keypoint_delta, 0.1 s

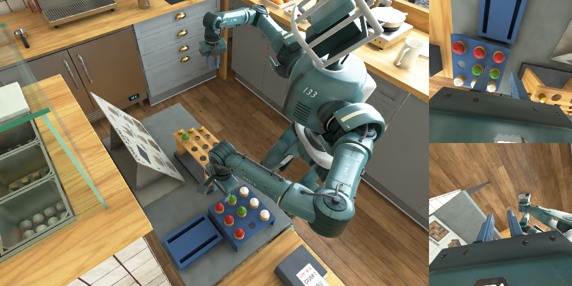R -17 747 1074, -1 100 -1, 95 1 31, 29. L 11 810 456, -1 100 0, -59 0 81, 42. Base. Camera 966, -1 77 64, 100 1 0

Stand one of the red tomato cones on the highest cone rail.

R500500500 L524513455501500500501499499 B500500500
